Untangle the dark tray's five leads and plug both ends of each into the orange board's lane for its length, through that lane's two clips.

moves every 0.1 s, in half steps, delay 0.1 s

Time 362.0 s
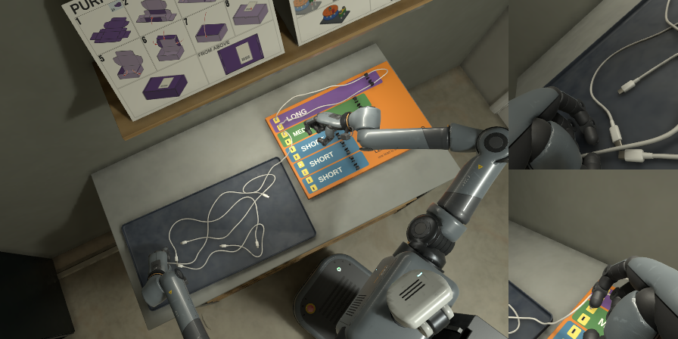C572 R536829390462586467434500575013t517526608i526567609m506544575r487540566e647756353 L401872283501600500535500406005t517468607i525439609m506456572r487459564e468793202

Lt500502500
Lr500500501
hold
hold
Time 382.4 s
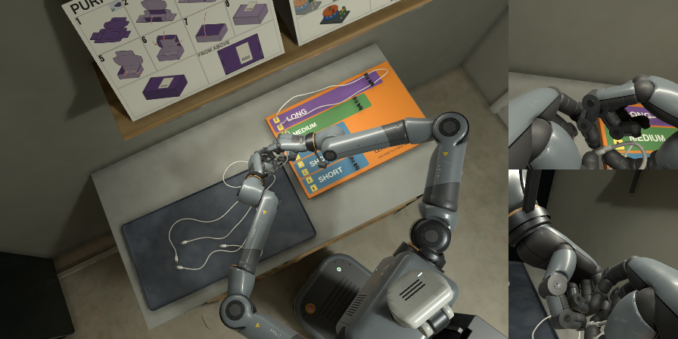C572 R501833373446580476417454533006t517531608i525562609m506544575r487540566e621760366 L500836371566567533558483420000t516465606i525446610m506455563r486457557e475790245

R500500500497508495500 Lt503498500i499507495
Rt500501499
hold
hold
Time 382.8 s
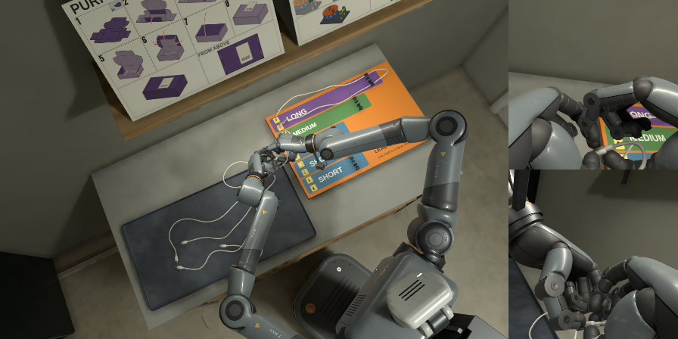C572 R501833373447581477419458540006t518530609i525562609m506544575r487540566e618755365 L499836371566567533558483420000t517466606i525446610m506455563r486457557e475790245

Rt500501499
hold
R500500502
Rt500500499i500497500
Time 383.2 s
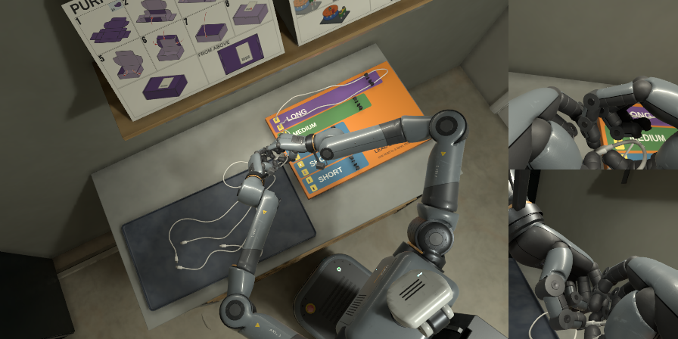C572 R501833373447581477419458540006t517531608i525562609m506544575r487540566e618755365 L499836371566567533558483420000t518466606i525446610m506455563r486457557e475790245

Ri500495500
hold
Ri499495500
R500502500t500501500i499495500
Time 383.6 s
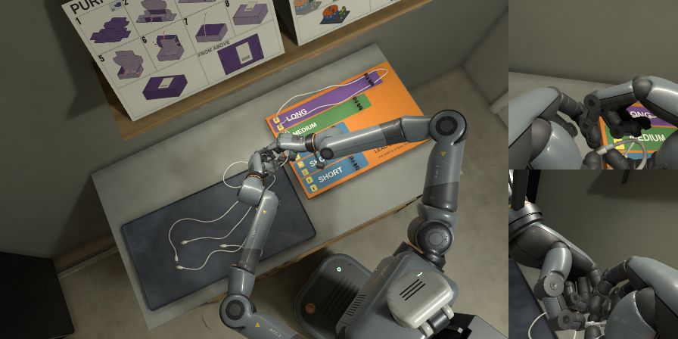C572 R501833374447581477419458540005t517530608i525559609m506544575r487540566e618755365 L500836371566567533558483420000t518466607i525446610m506455563r486457557e475790245

Ri499494499
Rt500501500i499494499
Ri499494499
hold
